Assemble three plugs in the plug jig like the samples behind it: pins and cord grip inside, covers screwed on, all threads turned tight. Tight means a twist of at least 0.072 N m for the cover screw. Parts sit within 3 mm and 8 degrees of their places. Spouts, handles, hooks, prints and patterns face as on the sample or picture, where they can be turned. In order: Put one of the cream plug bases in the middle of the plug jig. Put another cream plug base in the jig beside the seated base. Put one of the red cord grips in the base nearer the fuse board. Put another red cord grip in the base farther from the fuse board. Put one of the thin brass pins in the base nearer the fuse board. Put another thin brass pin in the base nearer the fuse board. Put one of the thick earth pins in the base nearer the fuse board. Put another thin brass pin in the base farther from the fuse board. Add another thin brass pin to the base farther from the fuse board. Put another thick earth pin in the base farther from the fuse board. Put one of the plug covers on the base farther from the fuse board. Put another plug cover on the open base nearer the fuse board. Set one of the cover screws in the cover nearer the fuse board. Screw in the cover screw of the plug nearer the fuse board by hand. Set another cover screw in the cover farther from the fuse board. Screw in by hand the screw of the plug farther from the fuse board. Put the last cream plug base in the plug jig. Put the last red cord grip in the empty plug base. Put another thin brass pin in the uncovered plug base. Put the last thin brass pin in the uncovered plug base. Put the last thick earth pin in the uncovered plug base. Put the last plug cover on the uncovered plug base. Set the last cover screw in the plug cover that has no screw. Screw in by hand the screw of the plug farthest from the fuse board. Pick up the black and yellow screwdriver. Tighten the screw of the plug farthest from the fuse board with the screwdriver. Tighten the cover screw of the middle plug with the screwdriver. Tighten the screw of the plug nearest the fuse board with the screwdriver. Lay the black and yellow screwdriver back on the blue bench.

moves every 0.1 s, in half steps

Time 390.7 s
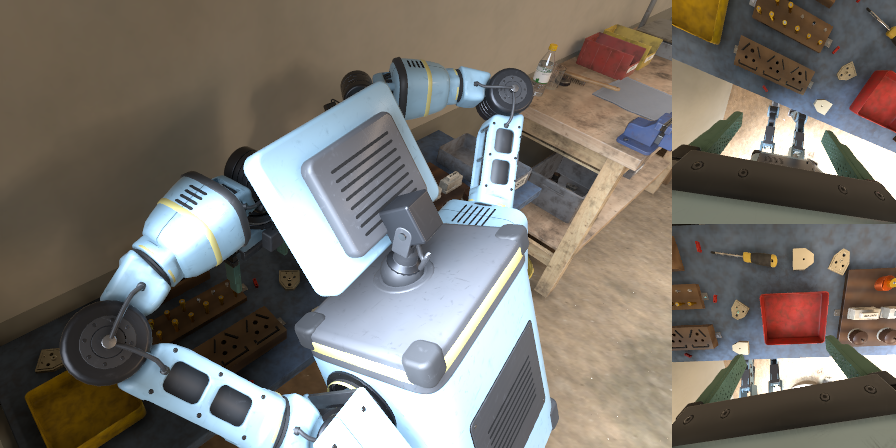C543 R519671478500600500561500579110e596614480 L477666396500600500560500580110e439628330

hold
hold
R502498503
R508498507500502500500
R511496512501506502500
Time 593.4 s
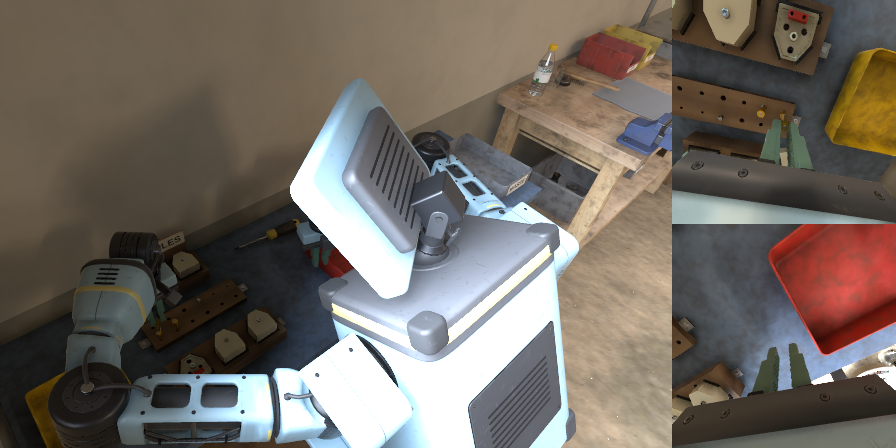C543 R505721451500600500591500541016e568666496 L420718401500600500426500432010e429662323

L569496429
L567498429
L562500435e522508434
L554504443e521506445
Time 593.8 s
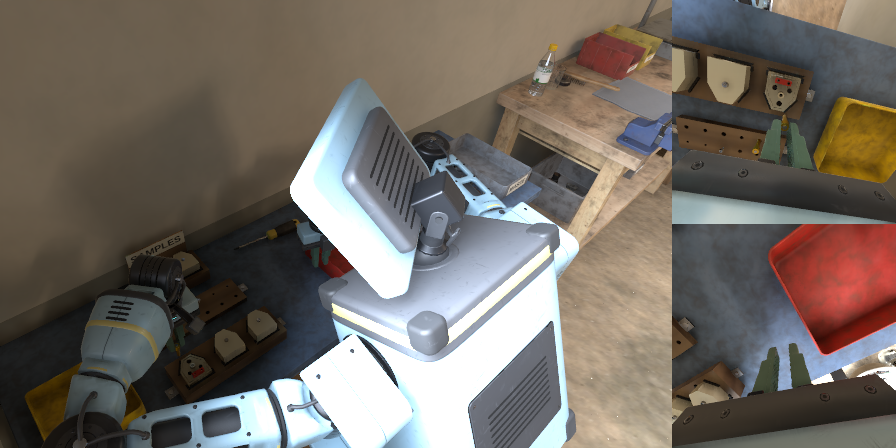C543 R505721451500600500591500541016e568666496 L434717386500600500426500433010e433664308

L534510464
L516514483
L505512495
hold
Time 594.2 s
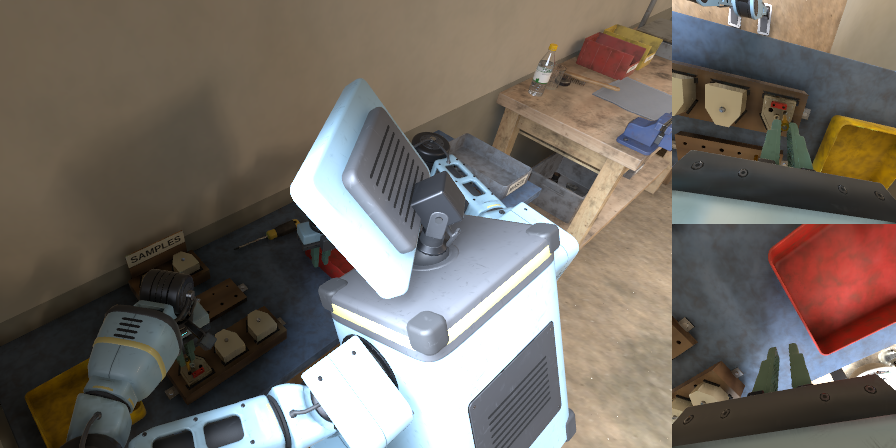C543 R505721451500600500591500541016e568666496 L439720380500600500426500433010e435665303

hold
hold
hold
L498506500
L498514500498498500500
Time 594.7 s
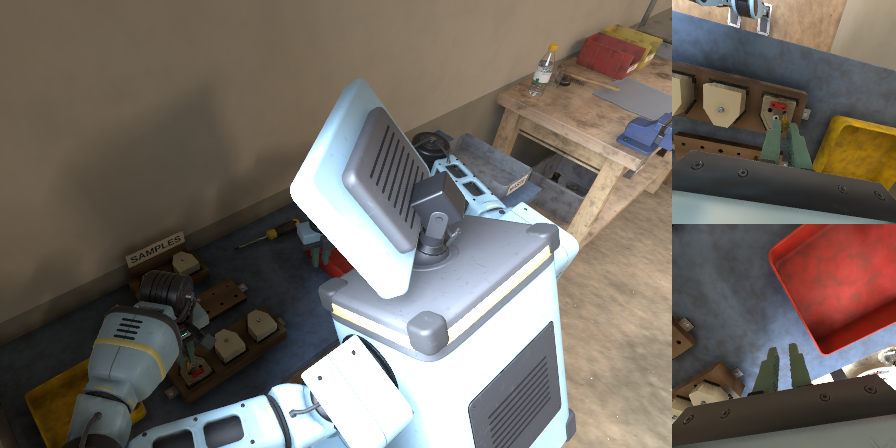C543 R505721451500600500591500541016e568666496 L439721380500600500426500433010e435666303

L500522500
L500528500
L500530500
L500528500
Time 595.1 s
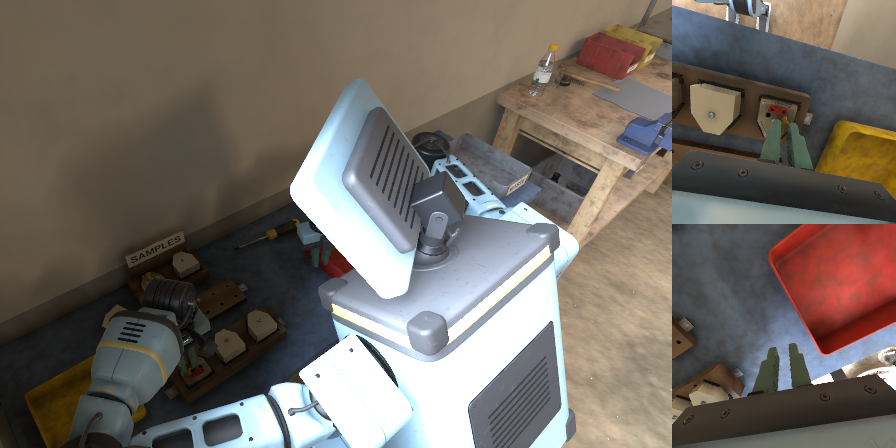C543 R505721451500600500591500541016e568666496 L439727380500600499426500432010e434667303

L500524500
L500518500
L500510500
L500502500
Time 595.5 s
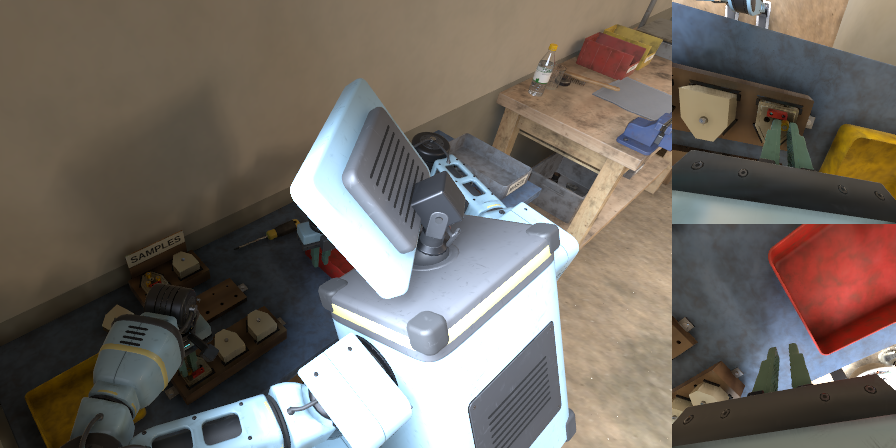C543 R505721451500600500591500541016e568666496 L439730380500600499426500432010e434668304

hold
hold
L500500500500500500510
L500500500500500500505
hold
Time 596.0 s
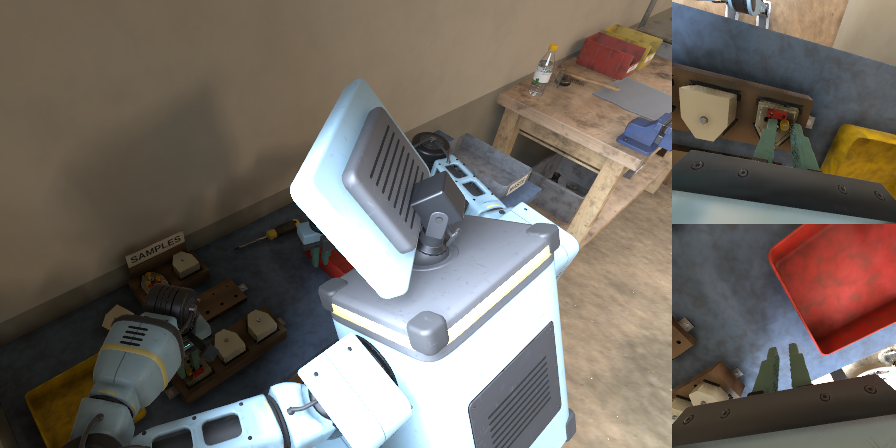C543 R505721451500600500591500541016e568666496 L439730380500600499426500432020e434668303

hold
hold
hold
hold
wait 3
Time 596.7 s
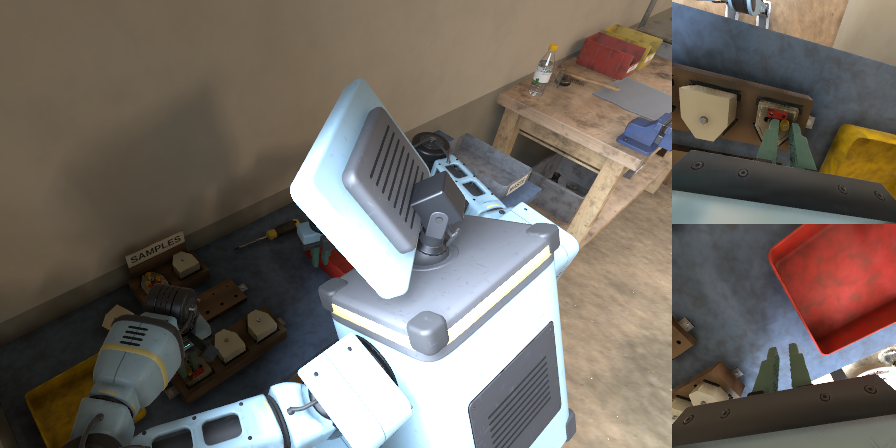C543 R505721451500600500591500541016e568666496 L439730380500600499426500432015e434668303

L500488500
L495474505
L476472527
L453478551500500500506
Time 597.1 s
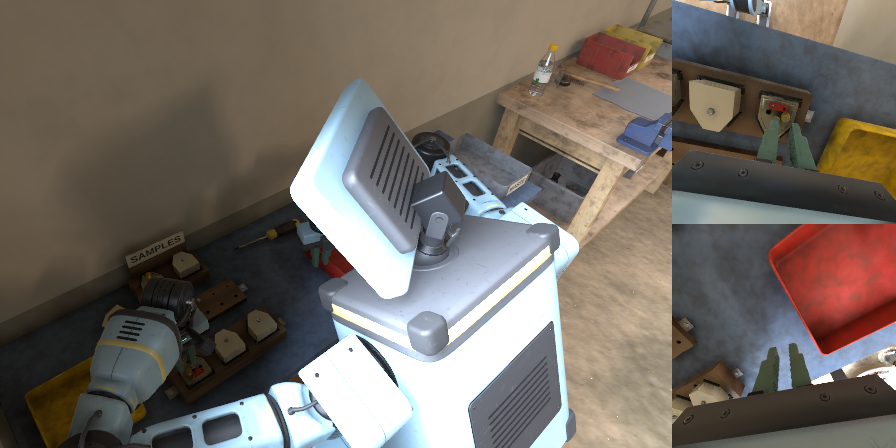C543 R505721451500600500591500541016e568666496 L437726383500600499426500432015e433667306

L435488570e477482570
L427498577500502500500e477482578
L429502576e482486577
L439508567e487492571
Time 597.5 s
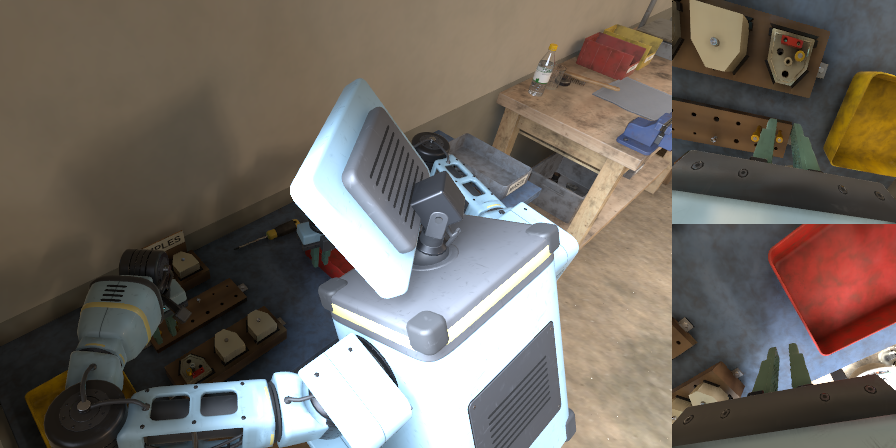C543 R505721451500600500591500541016e568666496 L422724399501600499426500433021e429663322

L461516543502500501500
L482522517
L493514504
hold
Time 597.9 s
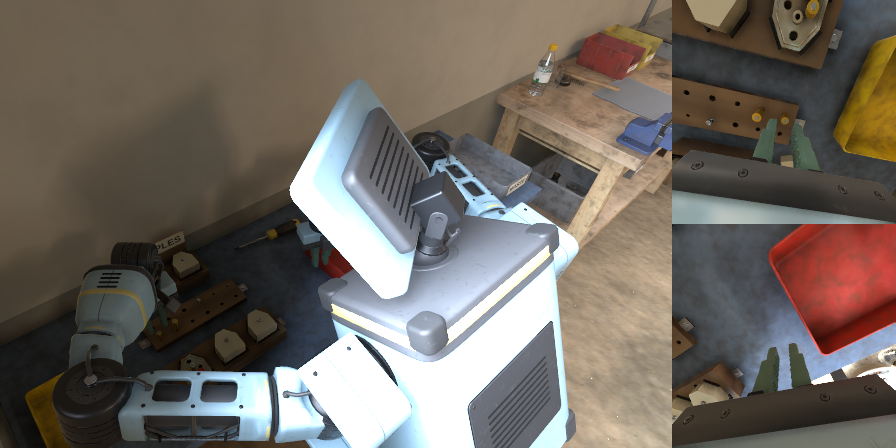C543 R505721451500600500591500541016e568666496 L417728405500600500426500433021e428664328

L500502500
hold
hold
hold
L500508500
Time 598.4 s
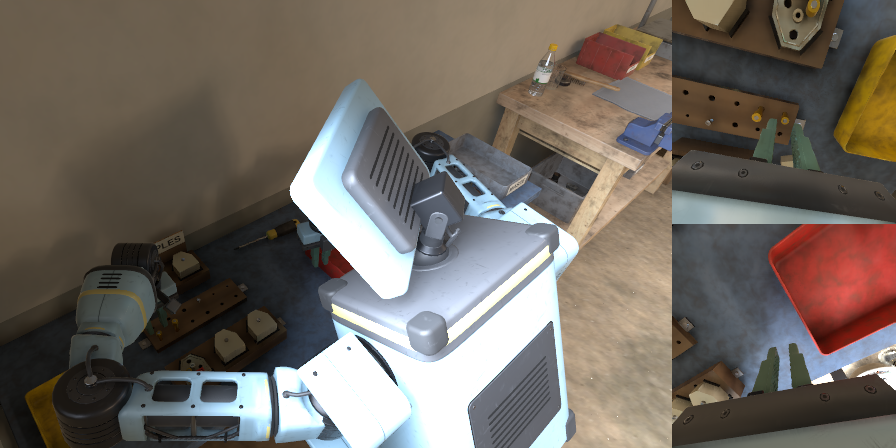C543 R505721451500600500591500541016e568666496 L417728405500600500426500433021e428664328

L498518500
L498524500
L498522500
L500514500
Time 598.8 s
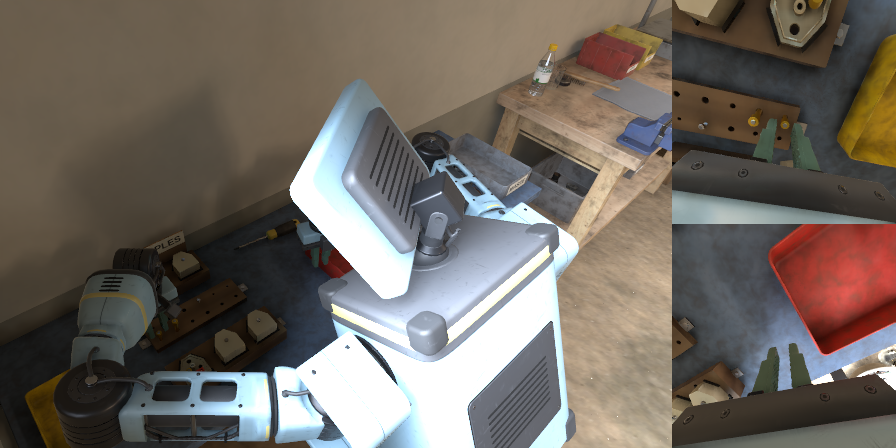C543 R505721451500600500591500541016e568666496 L416732405500600500426500433021e428665328

hold
hold
L500498500500498500479
hold
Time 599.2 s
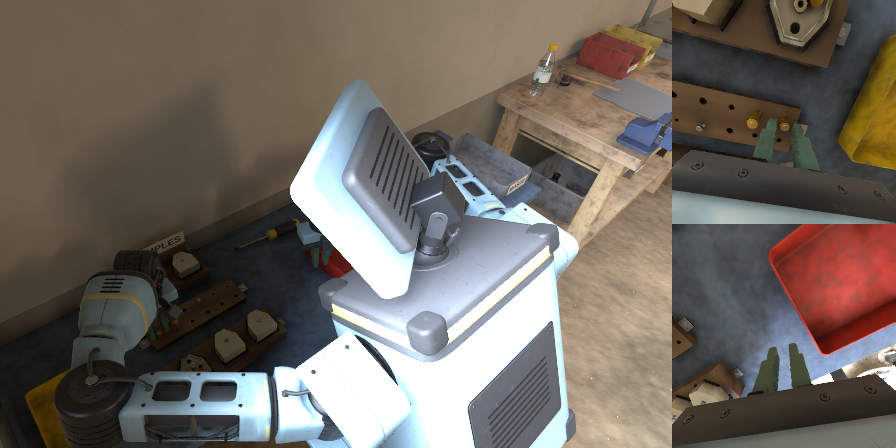C543 R505721451500600500591500541016e568666496 L416733405500600500426500433021e428666328

L500500500500500500500
hold
hold
hold
L500488500
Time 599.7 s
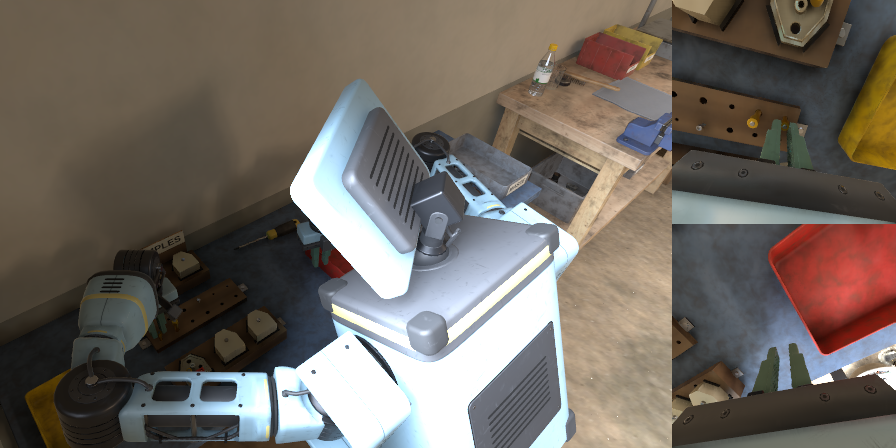C543 R505721451500600500591500541016e568666496 L416733405500600500426500433010e428666328

L502474500
L507452496
L517438487
L542444469
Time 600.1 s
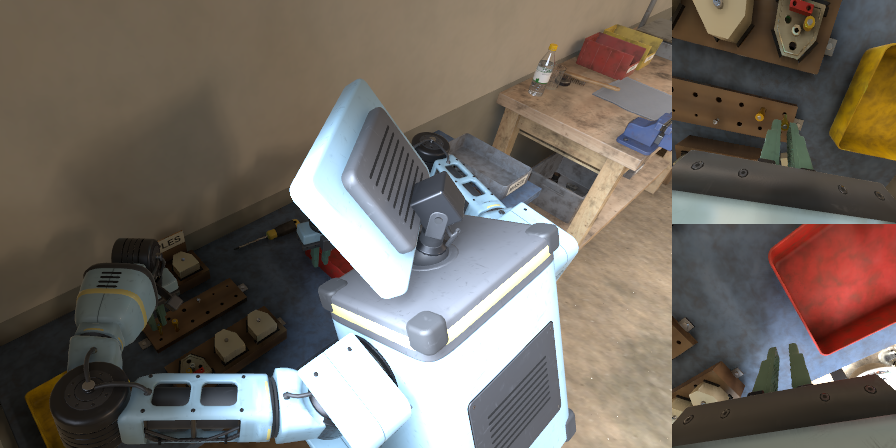C543 R505721451500600500591500541016e568666496 L418723403500600500426500433010e428663326

L566462452
L578478443e514496441
L580488442e515500445
L577498445e514506451
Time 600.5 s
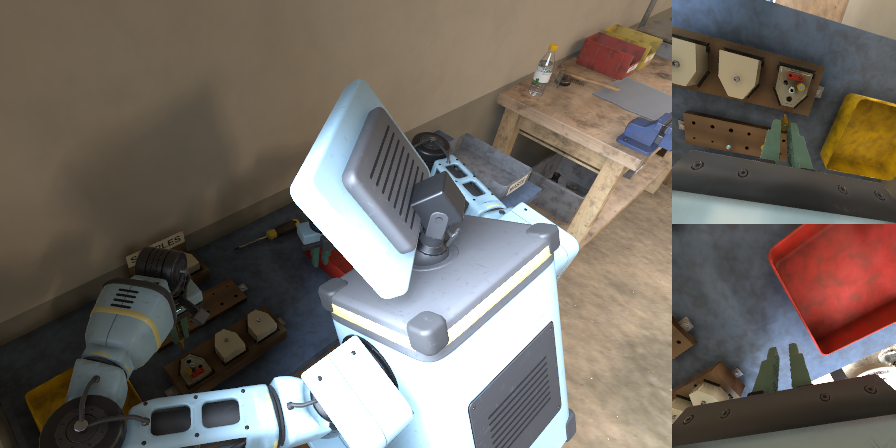C543 R505721451500600500591500541016e568666496 L436717390500600500426500433010e431662314

L566504452e514506457
L542510471
L521516486
L507512496
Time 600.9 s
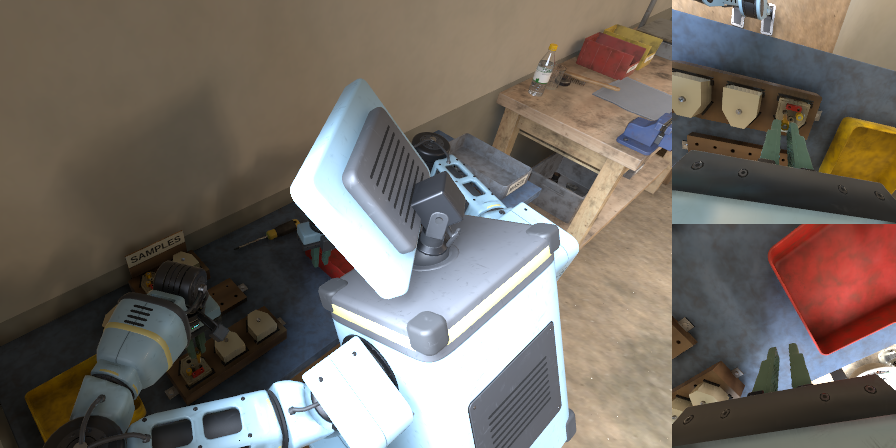C543 R505721451500600500591500541016e568666496 L443719385500600500426500433010e433663308

hold
hold
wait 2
L498506500
L498514500
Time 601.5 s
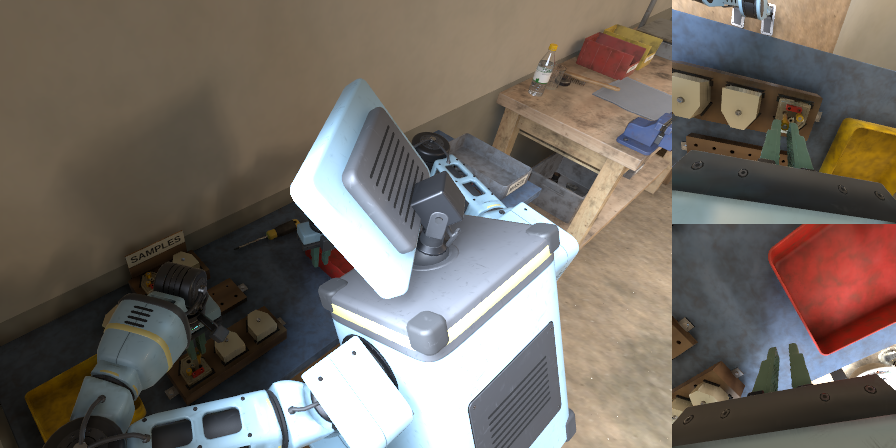C543 R505721451500600500591500541016e568666496 L443720385500600500426500433010e433664308

L498522500501500498500
L500528500
L500530500
L500528500
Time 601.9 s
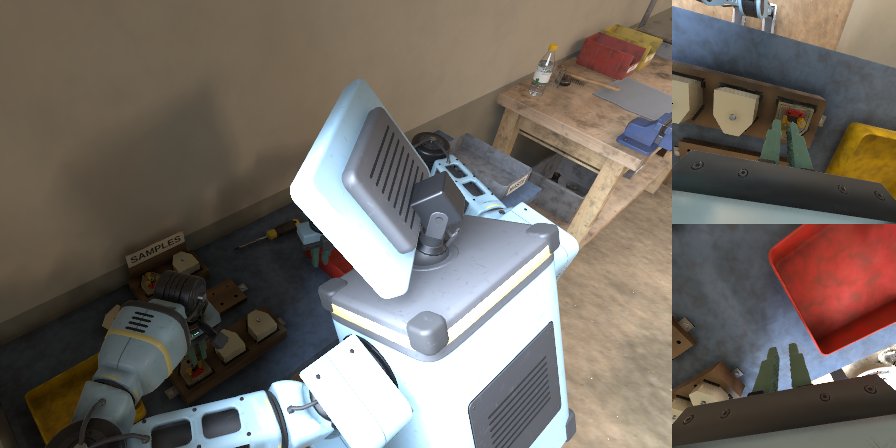C543 R505721451500600500591500541016e568666496 L443725385501600501426501433010e433666307

L500524500
L500518500
L500510500
hold
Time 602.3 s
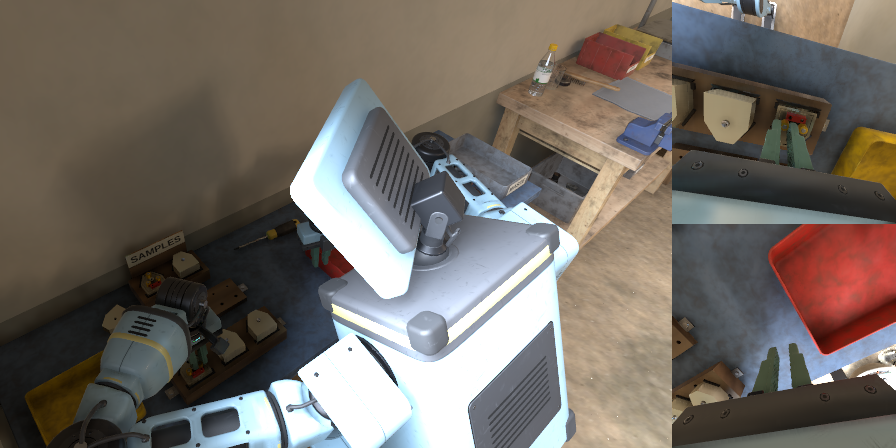C543 R505721451500600500591500541016e568666496 L443730385501600501426501433010e432667308

hold
L500500500500500500510
L500500500500500500505
hold
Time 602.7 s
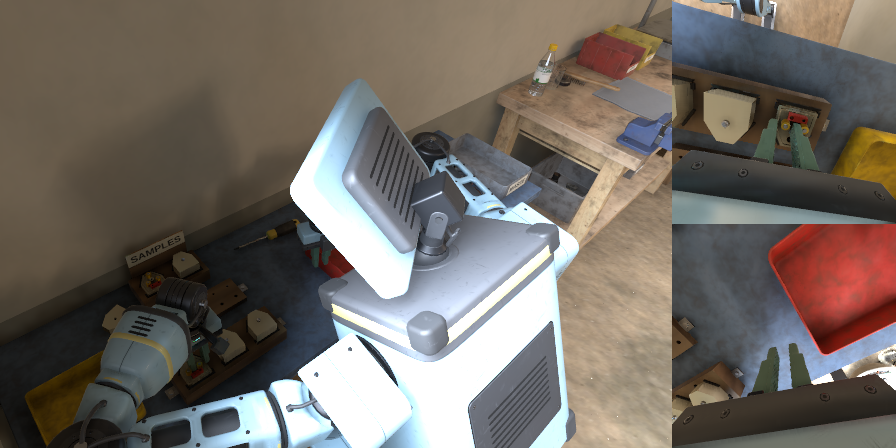C543 R505721451500600500591500541016e568666496 L443730385501600501426501433015e432667308

hold
hold
hold
L500488500
L497476505
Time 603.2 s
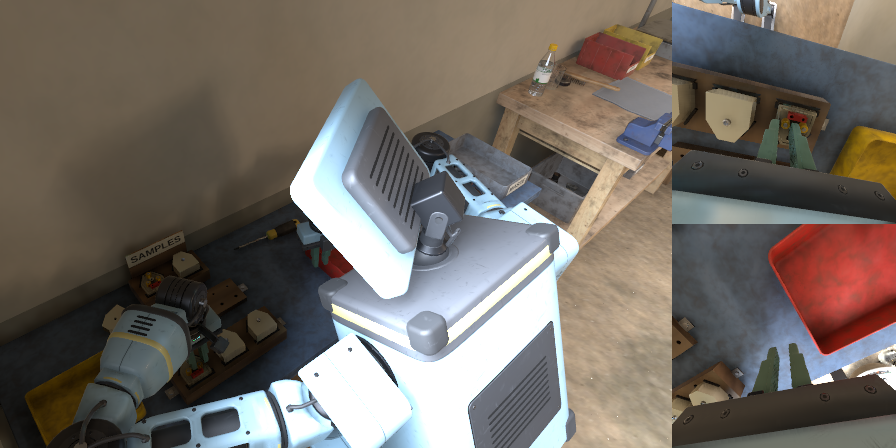C543 R505721451500600500591500541016e568666496 L443728385501600501426501433015e432667308

L480470528
L462472553498500500507
L445482574e484478574
L439492584e483478579
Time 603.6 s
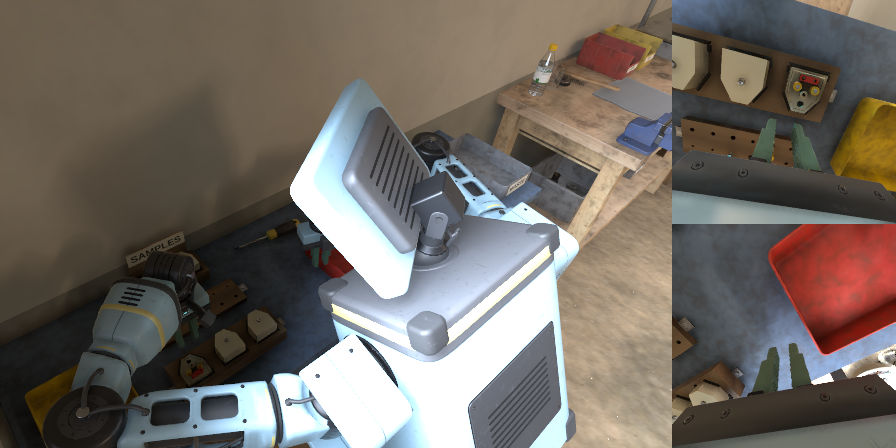C543 R505721451500600500591500541016e568666496 L436723395501600500426501433022e430663318

L440496581500502502500
L448502571
L464510546
L483518521500500502500
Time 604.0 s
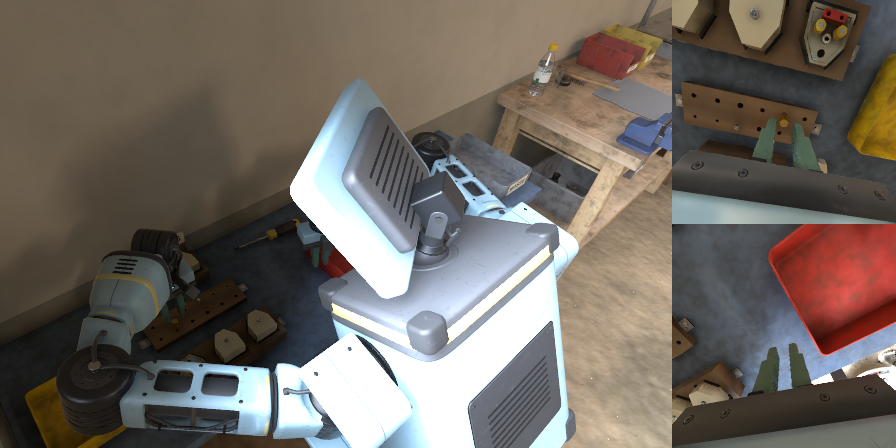C543 R505721451500600500591500541016e568666496 L425724410501600500426500433022e428662332

L495514505
hold
hold
hold
hold
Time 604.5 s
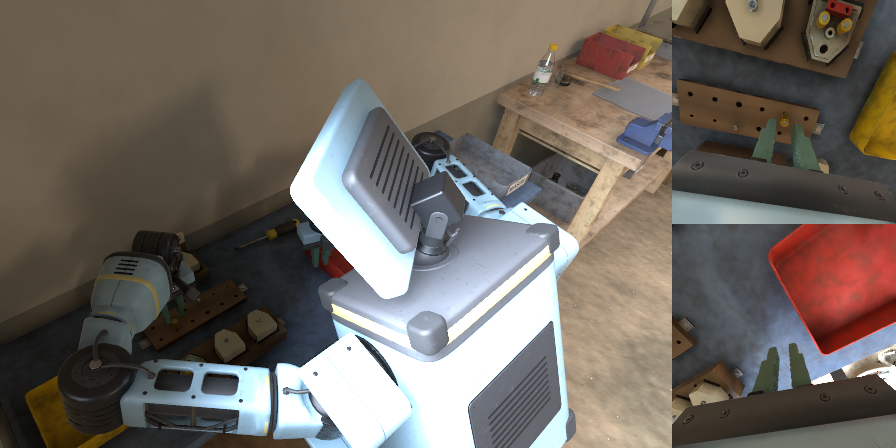C543 R505721451500600500591500541016e568666496 L425726411500600500426500433022e427662333

L498510500
L498520500500498500500
L500526500
L500522500
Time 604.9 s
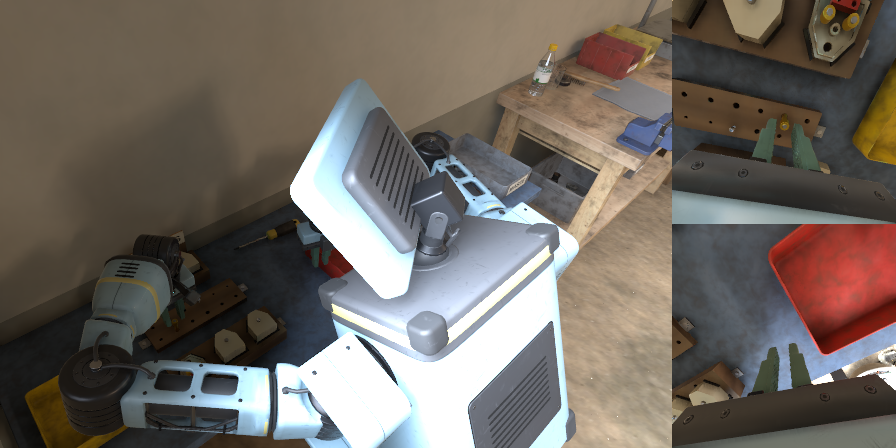C543 R505721451500600500591500541016e568666496 L425729411500600500426500433022e427664333

L500514500
hold
hold
L500500500500500500478
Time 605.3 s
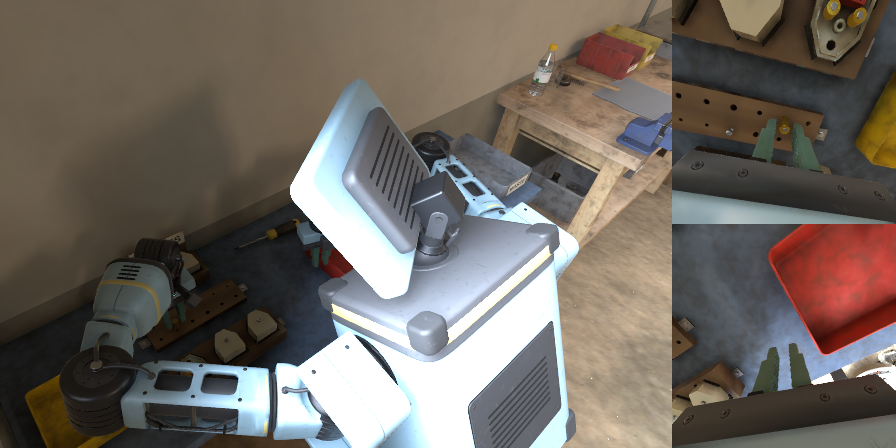C543 R505721451500600500591500541016e568666496 L425731411500600500426500433022e427665334

hold
hold
hold
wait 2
L500486500
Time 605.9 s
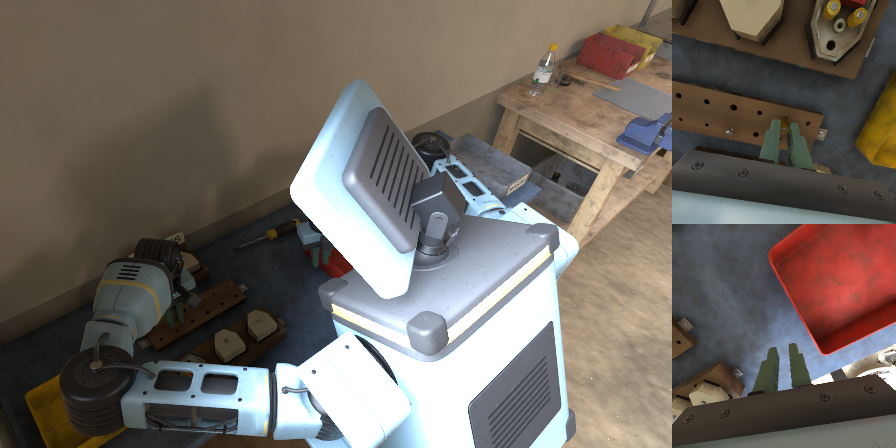C543 R505721451500600500591500541016e568666496 L425731411500600500426500433012e427665334

L501470498
L507446488
L516432473
L531444445e510478442
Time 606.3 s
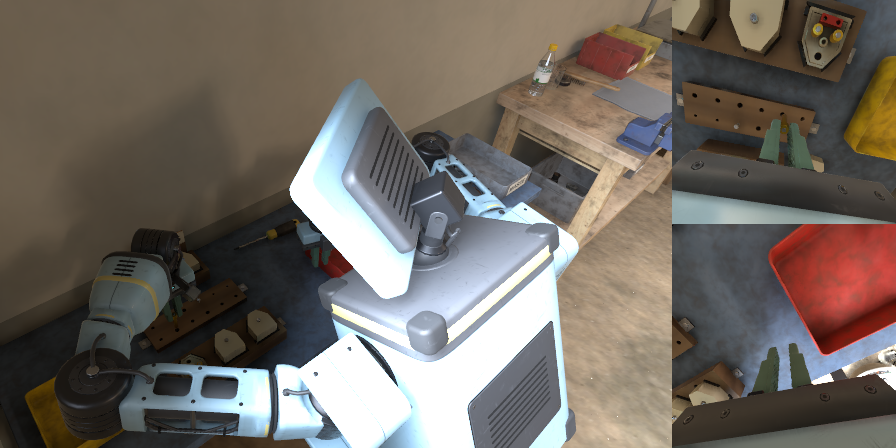C543 R505721451500600500591500541016e568666496 L426722409500600500426500433012e428661330

L543468419
L548486411
L545496418
L532508446
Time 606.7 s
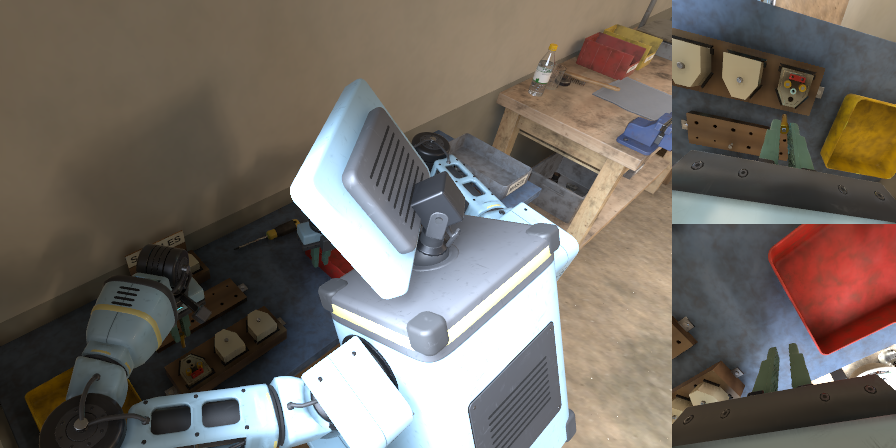C543 R505721451500600500591500541016e568666496 L436716390499600500426500433012e431662312

L516516473
hold
L500504498
hold
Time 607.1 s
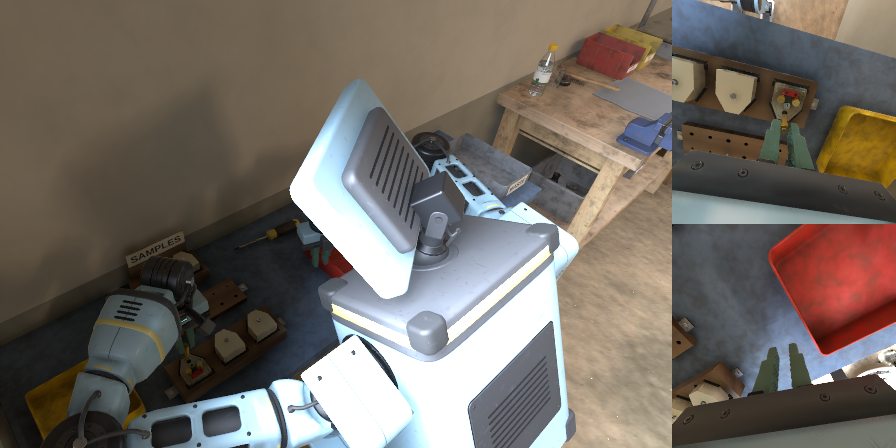C543 R505721451500600500591500541016e568666496 L437718387500600500426500433012e432663309

hold
hold
L498510500499502496500
L498520499500502494500
L498528499
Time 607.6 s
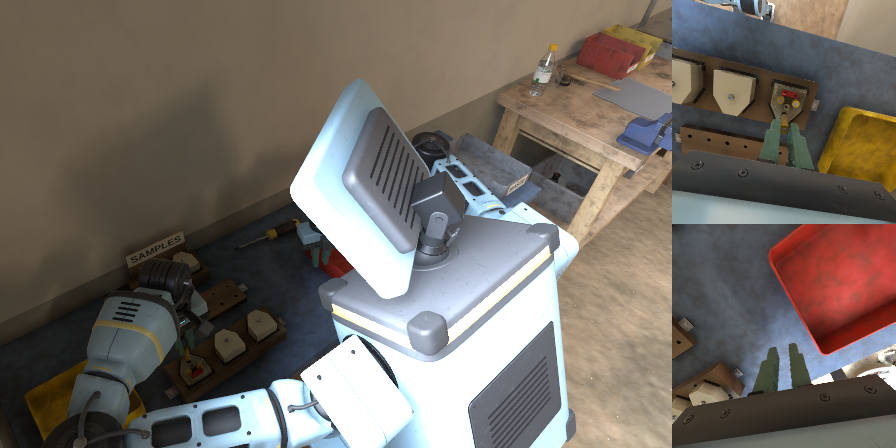C543 R505721451500600500591500541016e568666496 L437720387502600500426501433012e432664309

L500532500
L500534500
L500534500
L500528500
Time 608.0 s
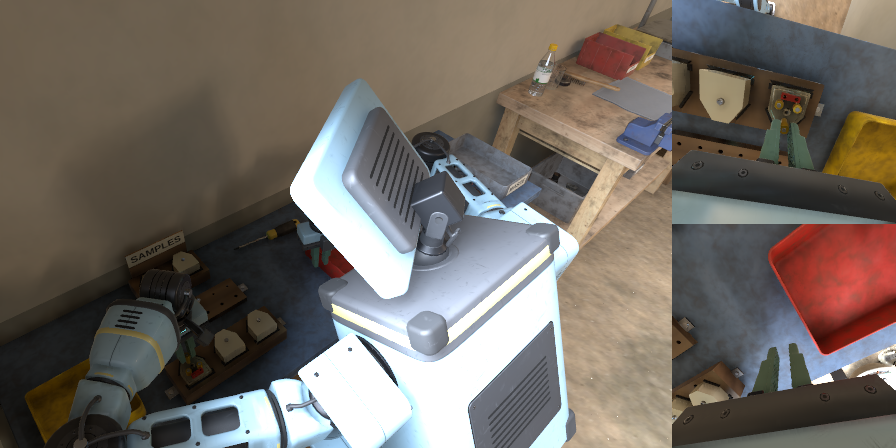C543 R505721451500600500591500541016e568666496 L437727387503600500426502433012e432666309

L502522500
L502512500
hold
hold
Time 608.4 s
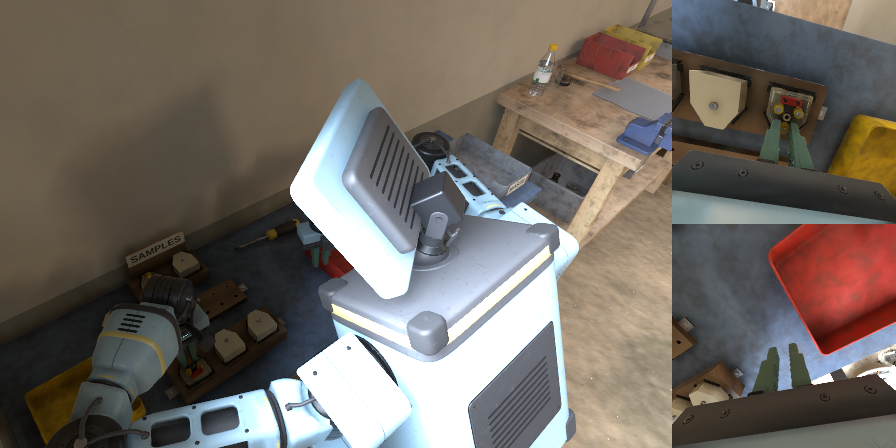C543 R505721451500600500591500541016e568666496 L437730387503600500426502433012e432667309

L500502500500500498510
L500502500500500498507
hold
hold
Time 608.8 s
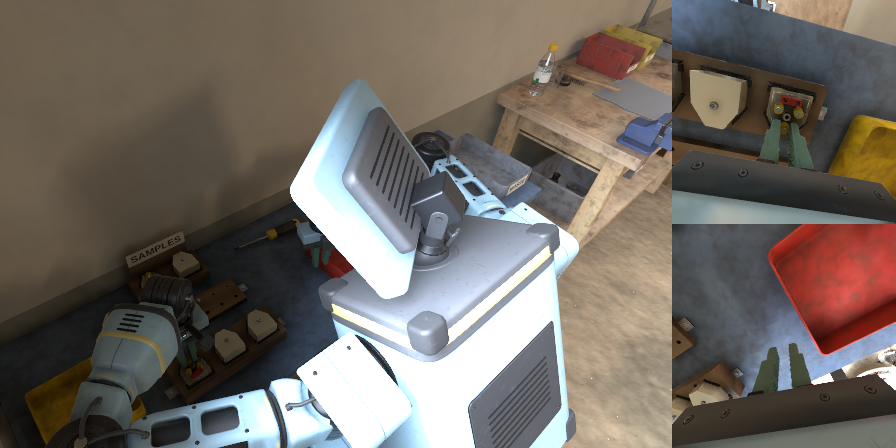C543 R505721451500600500591500541016e568666496 L437730387503600500426502433012e432667309

hold
hold
hold
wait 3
L500488500
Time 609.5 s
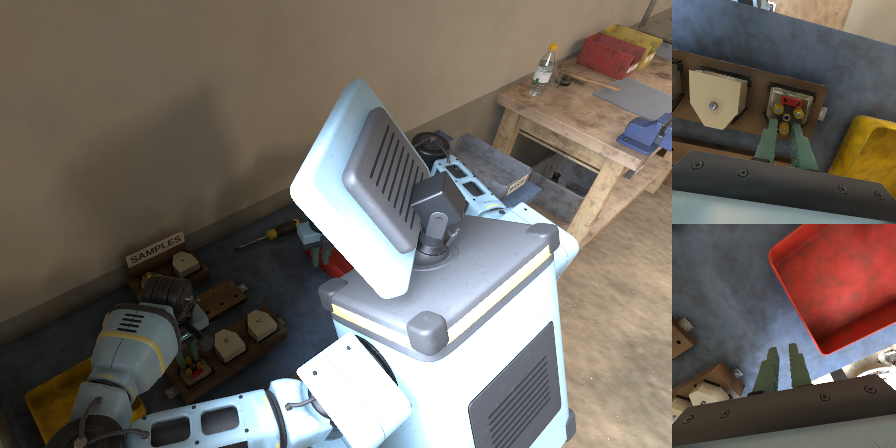C543 R505721451500600500591500541016e568666496 L437730386503600500426502433019e432667309

L497476503500502500500e500486500
L477470514500516502500
L456472528500532502540
L432484542500546500540
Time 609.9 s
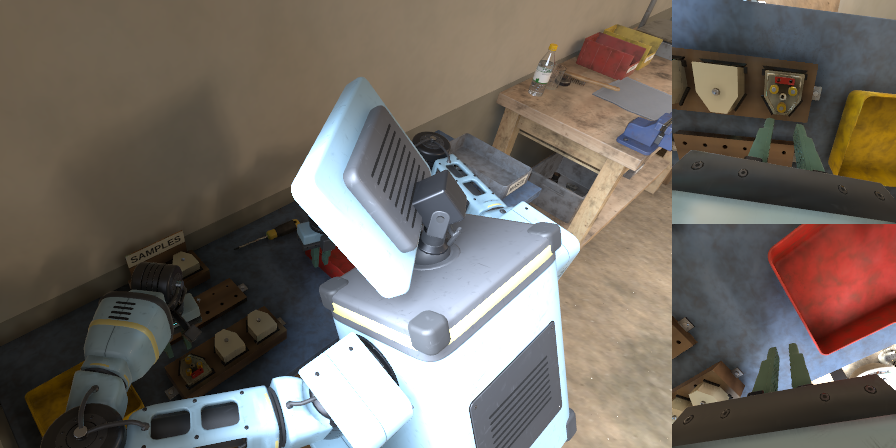C543 R505721451500600500591500541016e568666496 L431724391503600500416502446035e431665312

L417492554500556500536
L412500558500560502500e484488566
L412500558500562502500
L411498556502562501500
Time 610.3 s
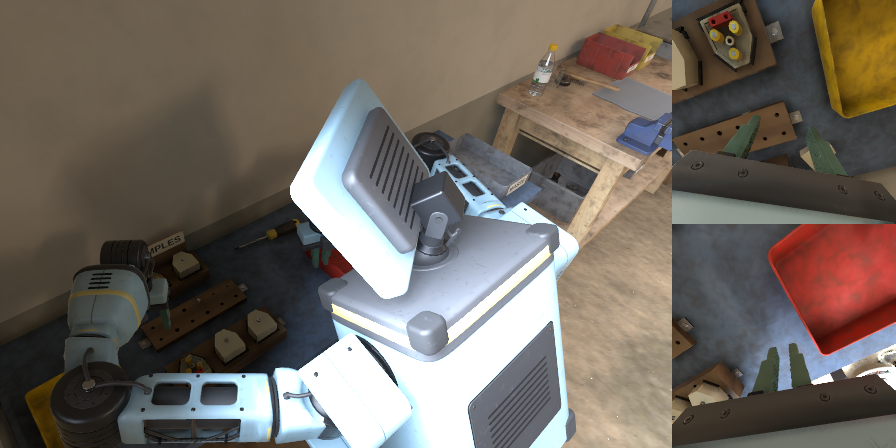C543 R505721451500600500591500541016e568666496 L412724403502600498401502489064e428663326

L411500556502562501500
L411508556503562503500
L413514555503560503500
L429530545502548501500
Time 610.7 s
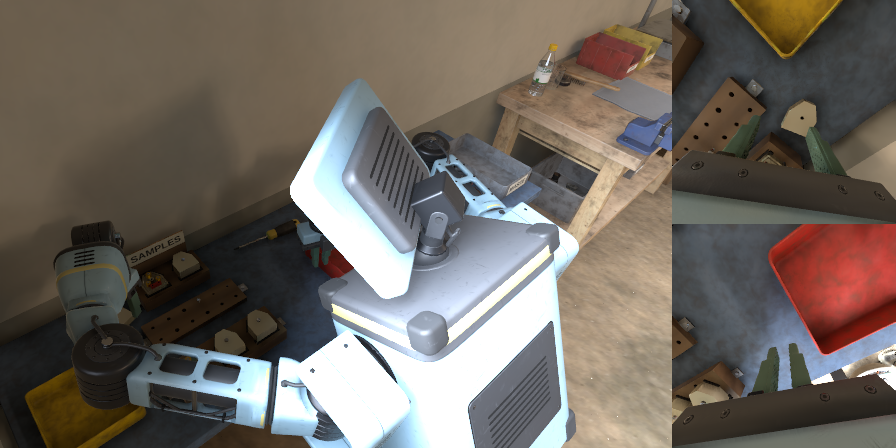C543 R505721451500600500591500541016e568666496 L395725414501600499404501528064e427665343

L451544533500536502500
L473544517500520502500
L491532504
L498518499
